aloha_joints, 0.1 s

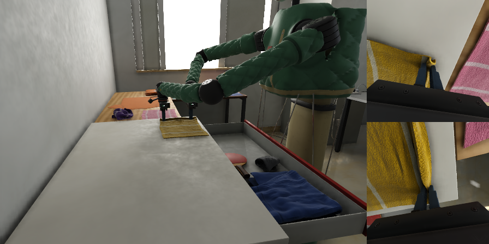R joints 74 55 -106 121 65 -71 72, 582 -236 835, 0 0 -100, 0 -100 0, 7. L joints 64 2 -84 72 64 -86 70, 767 -239 835, 0 0 -100, 0 -100 0, 10. Torso joints 783. Base. Camera 841 1187 1285, -14 -94 -32, -99 15 -2
[1.116, 0.030, -1.472, 1.262, 1.109, -1.503, 1.226, 0.09, 1.286, 0.959, -1.844, 2.114, 1.136, -1.235, 1.251, 0.07, 0.783, 0.000, 0.000, 0.000]

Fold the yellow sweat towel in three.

[1.114, 0.036, -1.472, 1.266, 1.108, -1.503, 1.224, 0.05, 1.283, 0.952, -1.844, 2.111, 1.135, -1.234, 1.255, 0.07, 0.783, 0.000, 0.000, 0.000]
